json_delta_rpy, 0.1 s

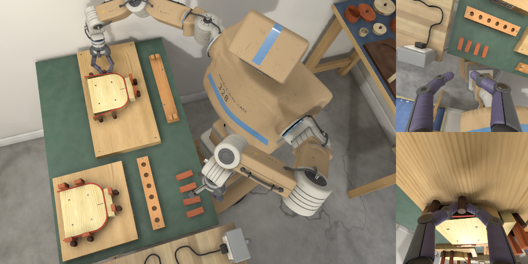R 372 -599 60, 20 28 -94, -83 56 -1, 13, tips 0 -15 145, 0 14 146. L 361 189 333, 0 0 -100, 0 -100 0, 32, tips 0 24 146, 0 -24 147. Base. Camera 565 298 1327, -27 -27 -92, -80 59 6

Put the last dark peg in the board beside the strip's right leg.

{"right": {"grip": 0.00, "thumb": {"thumb_x": 0.0, "thumb_y": -8.0, "thumb_z": 3.0}, "index": {"index_x": 0.0, "index_y": 11.0, "index_z": 4.5}}, "left": {"grip": 0.26}}
